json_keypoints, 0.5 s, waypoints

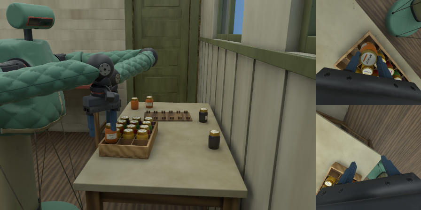R 597 -482 210, 0 1 -100, -64 -77 0, 70. L 537 -216 135, -1 0 -100, -59 81 1, 46. Base. Camera 893 -1302 526, -13 96 -26, 99 14 0
{"right": {"points": [597.3, -483.0, 330.1, 625.8, -447.5, 210.3, 568.5, -517.0, 209.9]}, "left": {"points": [538.2, -215.7, 254.7, 517.6, -189.1, 134.9, 556.4, -242.1, 134.5]}, "base": [0.0, 0.0, 0.000]}

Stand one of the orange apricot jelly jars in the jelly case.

{"right": {"points": [597.3, -483.0, 330.1, 625.8, -447.4, 210.3, 568.5, -517.0, 209.9]}, "left": {"points": [537.6, -215.0, 207.4, 520.4, -193.1, 87.5, 553.2, -238.0, 87.4]}}
